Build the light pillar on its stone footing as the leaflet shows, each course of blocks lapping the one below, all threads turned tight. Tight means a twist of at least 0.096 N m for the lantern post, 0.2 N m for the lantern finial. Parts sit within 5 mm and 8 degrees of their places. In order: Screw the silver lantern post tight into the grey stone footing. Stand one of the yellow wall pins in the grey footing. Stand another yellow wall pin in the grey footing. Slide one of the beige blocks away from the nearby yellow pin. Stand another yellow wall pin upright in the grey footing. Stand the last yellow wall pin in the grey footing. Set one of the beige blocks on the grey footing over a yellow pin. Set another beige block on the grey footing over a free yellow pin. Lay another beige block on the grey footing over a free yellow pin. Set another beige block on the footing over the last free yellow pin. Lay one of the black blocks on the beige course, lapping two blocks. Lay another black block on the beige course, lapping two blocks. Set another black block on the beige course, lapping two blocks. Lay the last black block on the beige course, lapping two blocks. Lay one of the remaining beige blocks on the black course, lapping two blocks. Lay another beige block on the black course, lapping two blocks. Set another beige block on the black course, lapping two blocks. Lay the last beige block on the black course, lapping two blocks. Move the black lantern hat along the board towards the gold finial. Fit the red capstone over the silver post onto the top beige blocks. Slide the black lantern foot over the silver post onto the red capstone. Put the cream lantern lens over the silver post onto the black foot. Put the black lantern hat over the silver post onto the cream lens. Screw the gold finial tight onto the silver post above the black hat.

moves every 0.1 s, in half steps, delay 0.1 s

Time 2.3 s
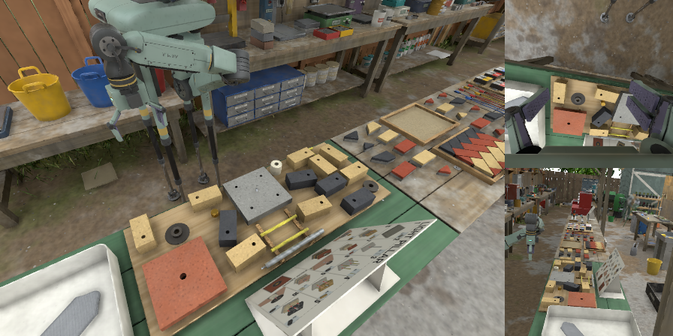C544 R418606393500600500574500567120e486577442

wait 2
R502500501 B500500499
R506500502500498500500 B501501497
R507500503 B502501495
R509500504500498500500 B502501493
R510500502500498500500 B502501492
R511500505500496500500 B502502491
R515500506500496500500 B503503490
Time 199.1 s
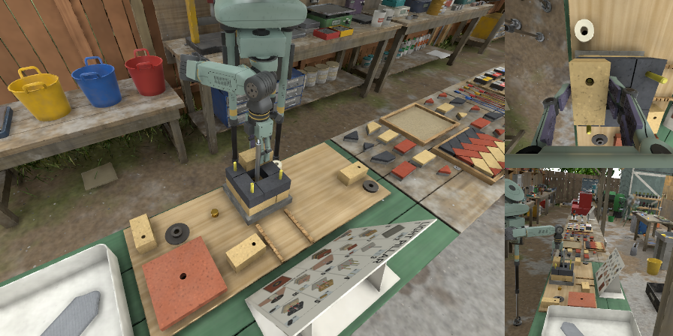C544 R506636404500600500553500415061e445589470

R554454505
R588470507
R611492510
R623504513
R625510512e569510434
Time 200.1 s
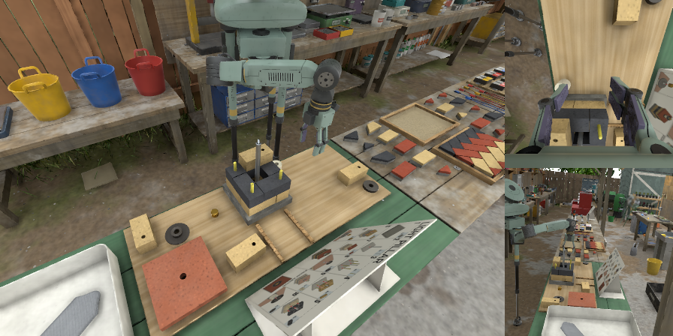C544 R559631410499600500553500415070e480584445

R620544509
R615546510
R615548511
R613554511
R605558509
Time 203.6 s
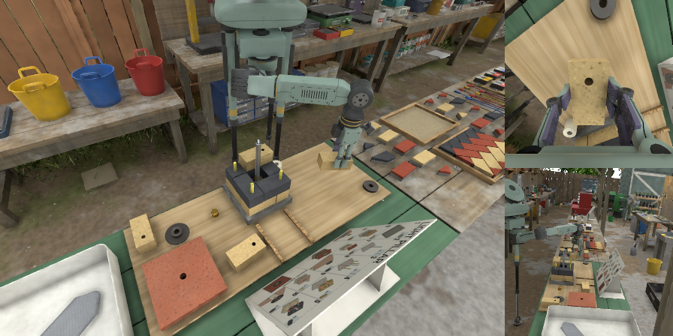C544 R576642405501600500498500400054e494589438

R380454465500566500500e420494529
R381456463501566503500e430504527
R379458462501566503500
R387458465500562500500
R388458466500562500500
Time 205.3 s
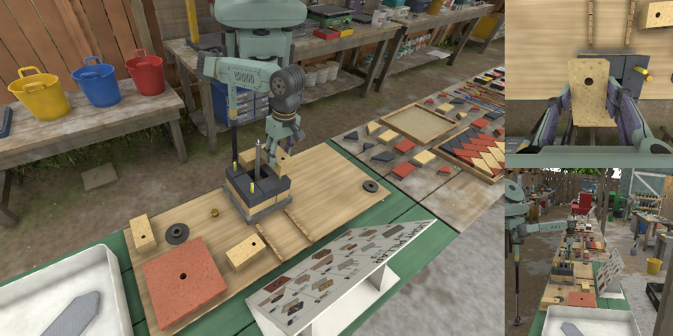C544 R522626387500600500415500448054e464582455

hold
R500508500
R500520500
R499534502
R499540502
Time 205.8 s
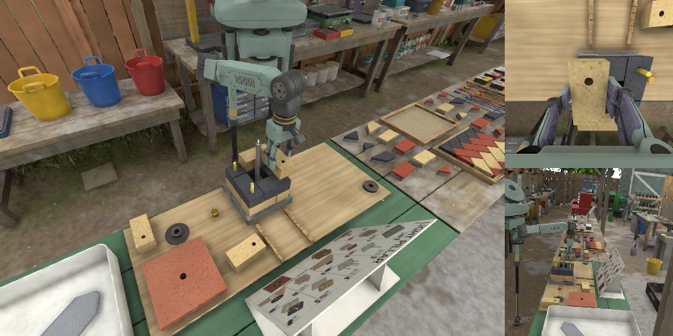C544 R522630387500600500415500448054e464584454

R499536502
R500522500
R500510500
hold
hold
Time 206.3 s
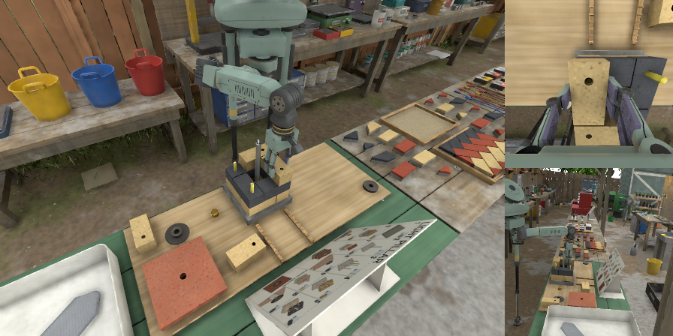C544 R522637387500600500415500448054e462587453

hold
R499498502500500500510
R499498502500500500507
hold
R500502500
R500488500
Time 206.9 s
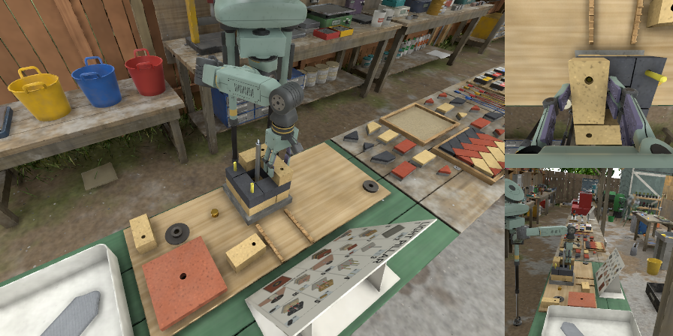C544 R522636388500600500415500448061e462587454

R500460500
R502444494500518500509
R506446485500550500500
R512462477500574500500e532478492
R514476473500588500500e529498482
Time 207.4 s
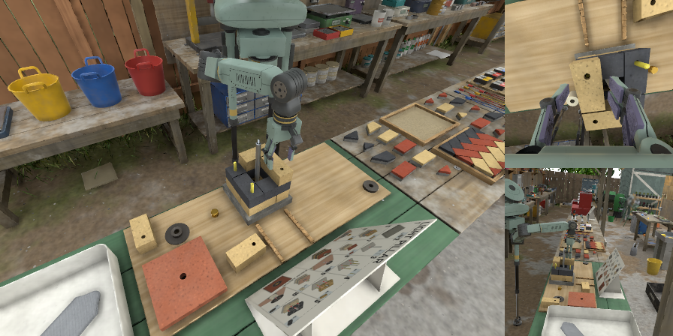C544 R523626385500600500405500469069e465582454

R514488473500592500500e527500481
R512492472500594500500
R512492472499594502500e531490489
R514492473499592502500e529506482
R512494477500580500500e524508484
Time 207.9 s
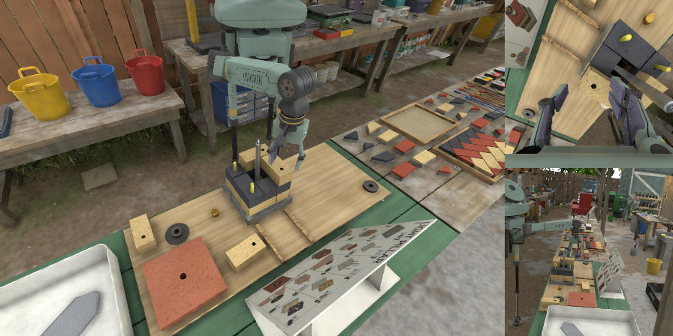C544 R527622378500600501418500558070e475581449

R508496482500564500500
R505496489497542501500
hold
hold
hold
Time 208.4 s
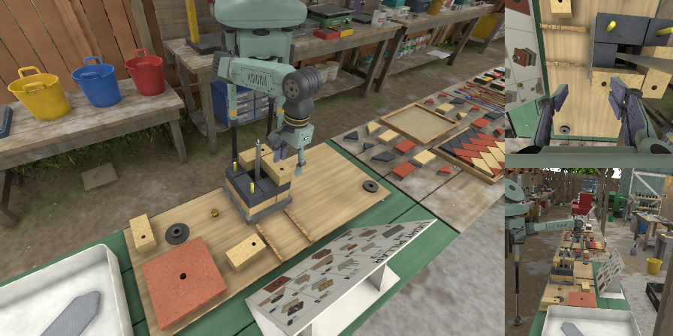C544 R528622375500600500442500581070e478580448

hold
B500499500
B503496500
B509489500
B515481500
B521474500
B525468500
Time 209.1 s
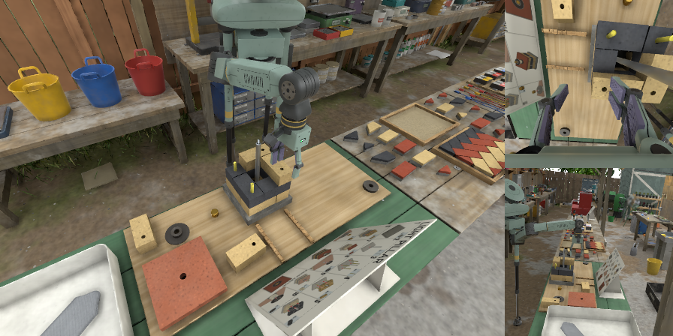C544 R523622370500600500441500581070e472580441

B528463500
B531460500
B531460499
R501500498 B530461499
B528464500
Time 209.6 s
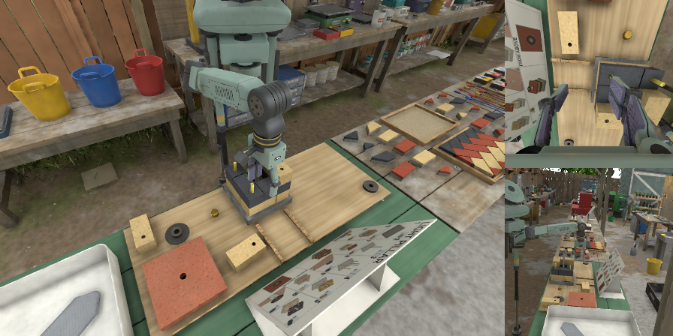C544 R507622354500600500441500581070e457580427

B525468500
B521473500
B517479500
B510487500
B504494500
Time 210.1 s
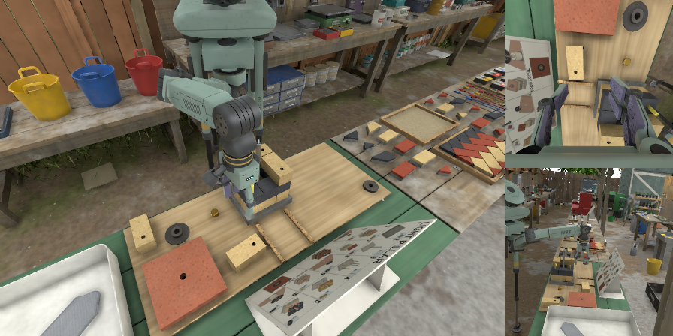C544 R491622339500600500441500581070e441580411

hold
hold
hold
hold
hold
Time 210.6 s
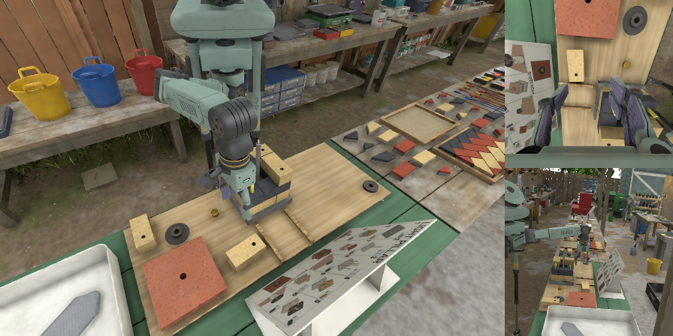C544 R491622338500600500441500581070e441580411

hold
R503524493
R507552483
R511582474
R515600469
R514610467
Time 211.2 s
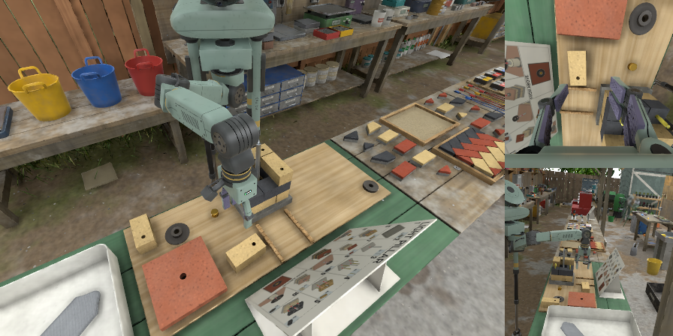C544 R493634334500600500441500581070e442588407

R513602469
R511586474
R508562482
R504532491
hold
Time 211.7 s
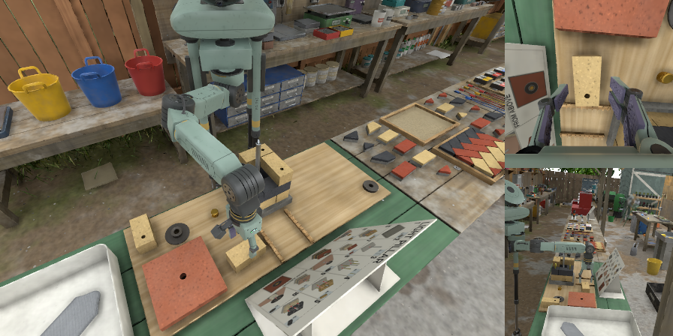C544 R496656328500600500441500581070e445598402

hold
hold
hold
R500522500
R502546501503500499500
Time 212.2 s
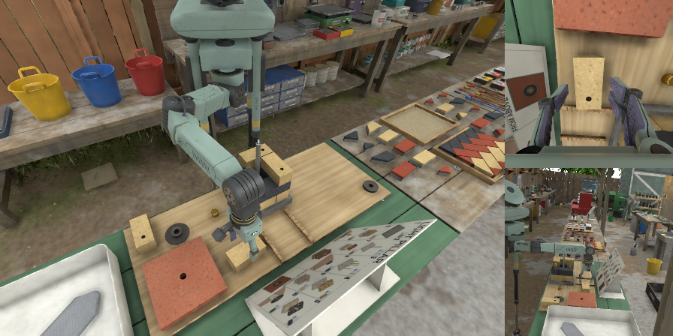C544 R496658328500600500441500581070e444598402

R500552500
R500540500500500500460
R499520502498500499460
R500506500500500500460
R500500500500500500460
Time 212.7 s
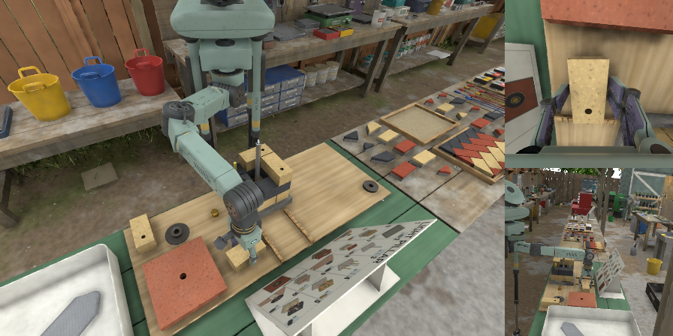C544 R496666328500600500441500581059e444602402

R502500501500500500460
R499500502500500500490
R500500500500500500490
R500500500500500500490
R500496500
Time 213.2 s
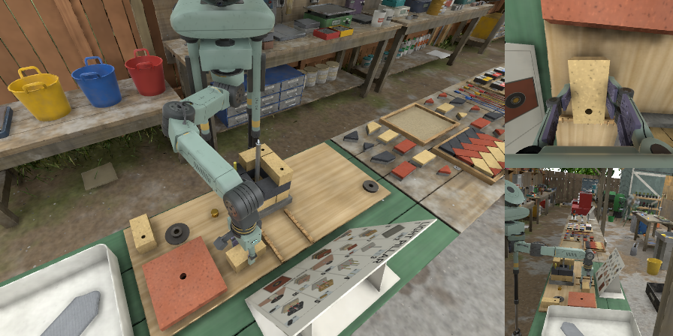C544 R496666328500600500441500581054e444602402

R500474500
R499444502500498500500
R503418508500482500500
R505408515500464500500
R507418525500440500500
R509434534500420500500
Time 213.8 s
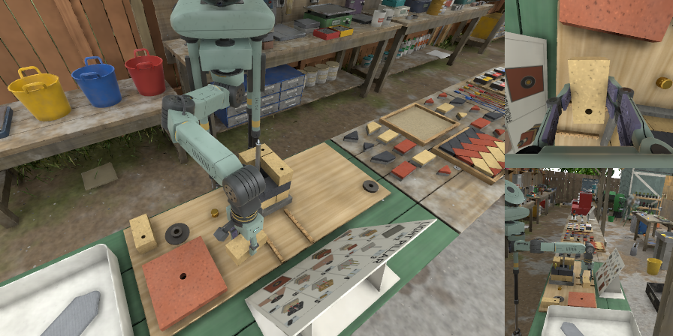C544 R496653329500600500431500572054e444596403

R512444538501408498500
R513448540501404498500
R512450540500406500500
R512452540500408500500
R512454540500408500500
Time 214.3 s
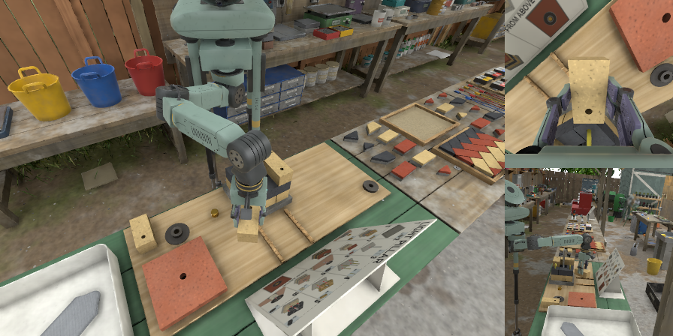C544 R499637340500600500400500491054e440590407

R512456540501406498500
R513458542501406498500
R514462543500406500500
R514468545500406500500
R516470550500404500500
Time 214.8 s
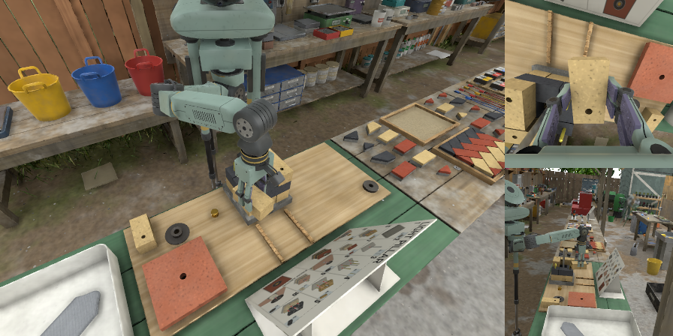C544 R502627350501600500435500424054e437588409

R515478552500406500500
R518486555500404500500
R515494556502408501500
R514498558502414501500e485496511
R509504551500430500500e482496512
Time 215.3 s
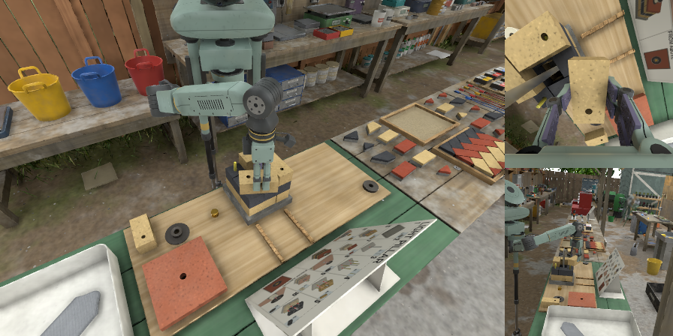C544 R507623364500600500516500401054e434590410

R504508543500450500500e483504508
R500506522503476499500e490508502
hold
R500496500500500500500
hold
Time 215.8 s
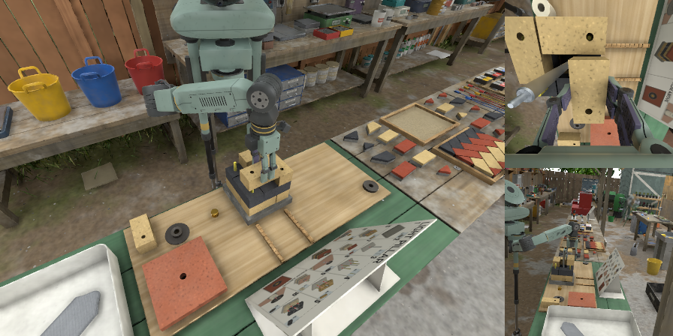C544 R508625372501600501552500415054e431591412

hold
hold
R502498501
R501500503499500502500
R501508503
R501520503
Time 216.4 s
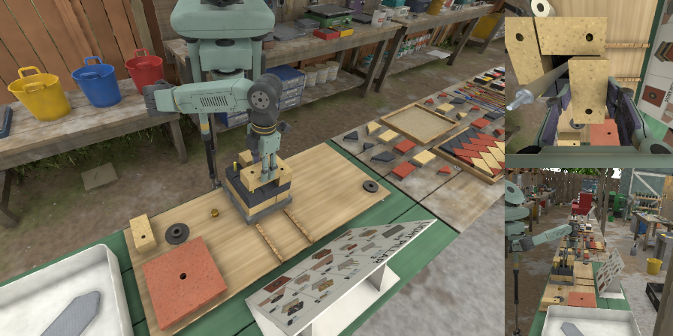C544 R508626373500600500552500415054e431591412

R500534500
R498542499
R500536500
R500524500
R499508502
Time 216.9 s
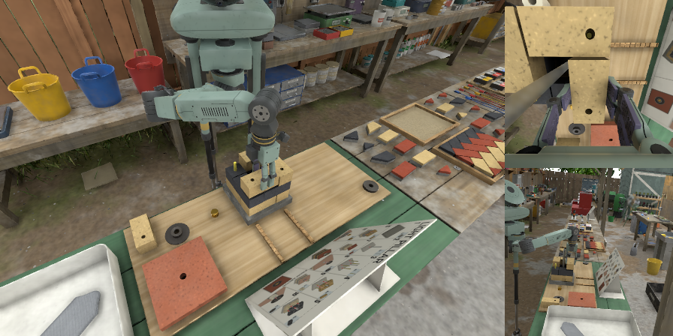C544 R508636373500600500552500415054e429596411

R499500502
hold
hold
R500500500500500500510
R500500500500500500507
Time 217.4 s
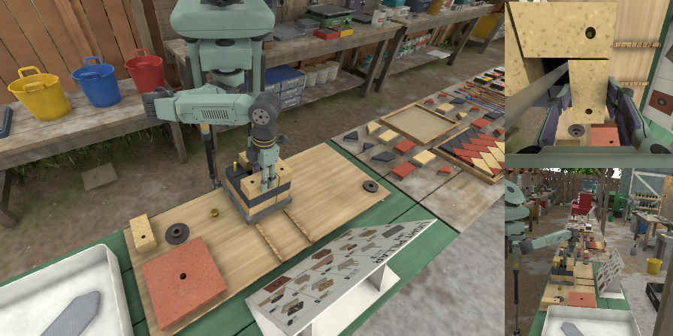C544 R508636373500600500552500415054e429596411

hold
hold
R500486500
R500458500
R486444496500518500509
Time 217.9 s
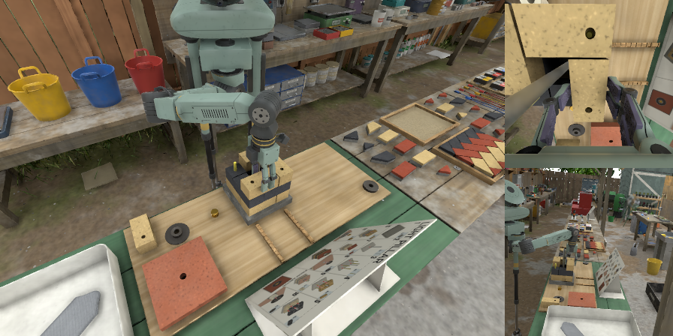C544 R508633373500600500552500415061e430594411

R465452492500550500500
R443470485500576500500
R432488482500590500500
R428500480500598500500
R428504480500600500500
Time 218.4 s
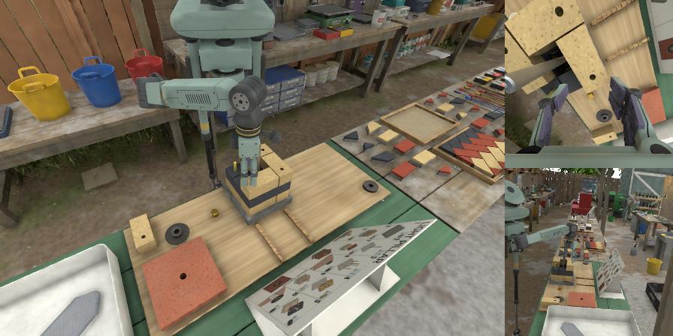C544 R494626369500600500489500401070e422587419

R428504480500600500500
R428504480500598500500
R428506480500598500500
R430508481500598500500
R430510481500598500500e475508522
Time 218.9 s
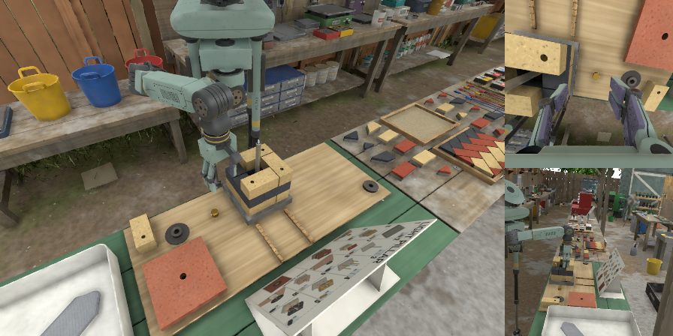C544 R477627364500600500420500440070e416583428

R428512480500600500500e476512520
R432514482500598500500e482500523
R432516482499598502500e483500521
R432518482499598502500e479516513
R432522482500598500500e481514514
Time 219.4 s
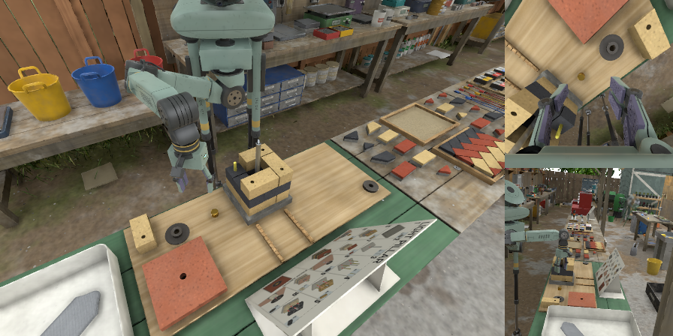C544 R457631359500600500406500534070e409585434

R432524482500598500500e487504516
R433524483499600502500e491496516
R436524482499598502500e486516507
R434526481500598500500e485522505
R434530481500596500500e491514507
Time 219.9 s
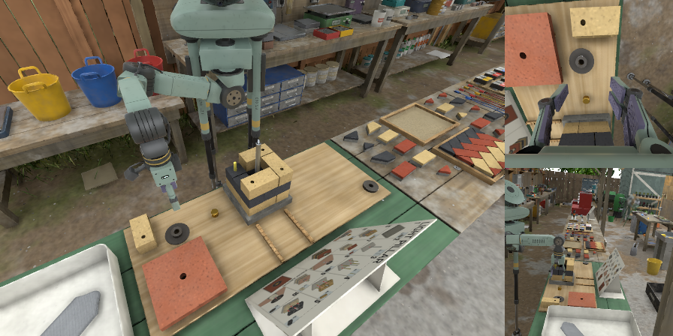C544 R439638354501600500469500595070e405588437

R435530484499598502500
R435530484499598502500
R433530483500600500500
R436534482500596500500
R438540482499594502500
